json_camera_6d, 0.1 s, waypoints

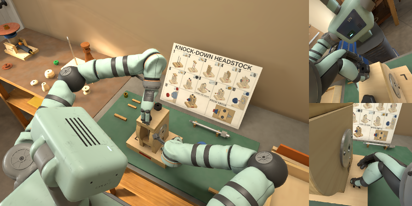R 54 178 972, -44 33 83, 75 -37 55, 39, tips 13 13 105, 20 65 105, 5 65 105. L -25 52 852, 3 68 74, 15 -73 66, 26, tips 12 -19 104, 19 -58 105, 5 -57 105. Base. Camera 908, -3 -68 -74
{"right": {"position": [0.054, 0.178, 0.972], "rotation": [-0.485, -0.870, 0.087, 0.754, -0.365, 0.546], "gripper": 0.039, "thumb": [0.013, 0.013, 0.105], "index": [0.020, 0.065, 0.105], "middle": [0.005, 0.065, 0.105]}, "left": {"position": [-0.025, 0.052, 0.852], "rotation": [-0.989, -0.085, 0.124, 0.146, -0.733, 0.665], "gripper": 0.026, "thumb": [0.012, -0.019, 0.104], "index": [0.019, -0.058, 0.105], "middle": [0.005, -0.057, 0.105]}, "base": [0.000, 0.000, 0.000]}

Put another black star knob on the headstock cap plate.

{"right": {"position": [0.054, 0.181, 0.975], "rotation": [-0.474, -0.875, 0.099, 0.760, -0.350, 0.548], "gripper": 0.043, "thumb": [0.013, 0.013, 0.105], "index": [0.020, 0.065, 0.105], "middle": [0.004, 0.074, 0.108]}, "left": {"position": [-0.025, 0.052, 0.852], "rotation": [-0.522, -0.615, 0.591, 0.852, -0.401, 0.336], "gripper": 0.011, "thumb": [0.014, -0.034, 0.101], "index": [0.019, -0.048, 0.103], "middle": [0.005, -0.050, 0.102]}, "base": [0.000, 0.000, 0.000]}
